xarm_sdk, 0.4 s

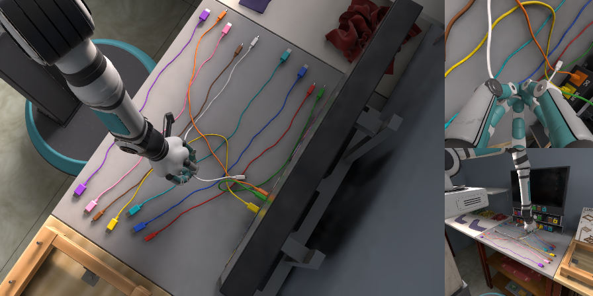R 566 -105 72, 43 9 -90, 83 -43 35, 4, tips 0 -10 145, 8 -3 145, 5 7 146, -7 9 145, -6 -2 145. Base. Camera 748 -245 1274, -11 19 -98, 85 53 1
arm.set_servo_cartesian([565.8, -105.2, 71.9, 158.5, -15.1, 68.3])
arm.set_gripper_position(22)
arm.move_thumb(0.0, -10.1, 145.5)
arm.move_index(8.5, -3.0, 145.1)
arm.move_middle(4.7, 7.4, 145.8)
arm.move_ring(-7.3, 8.8, 145.3)
arm.move_little(-6.2, -1.7, 144.8)
base.move(0.0, 0.0, 0.0)

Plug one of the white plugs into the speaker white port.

arm.set_servo_cartesian([563.4, -106.5, 75.0, 158.6, -15.0, 68.3])
arm.set_gripper_position(0)
arm.move_thumb(0.0, 1.0, 138.6)
arm.move_index(-5.8, 2.0, 135.6)
arm.move_middle(-5.2, -7.4, 134.8)
arm.move_ring(2.6, -4.0, 135.3)
arm.move_little(8.1, 2.4, 135.3)
base.move(0.1, 0.0, 0.0)
